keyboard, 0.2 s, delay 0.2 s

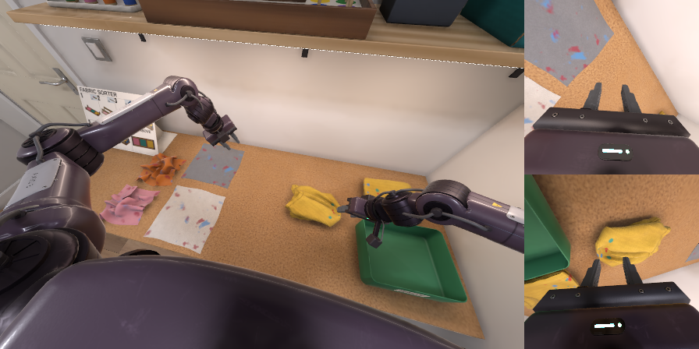R 296 571 250, -16 92 36, -93 -26 24, 41. L -123 510 526, 33 91 24, 82 -40 41, 36. Base. Camera 711, 0 81 59, 100 0 0

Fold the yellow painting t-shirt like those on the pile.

L> d45 f13 s6 k1 e2 l6
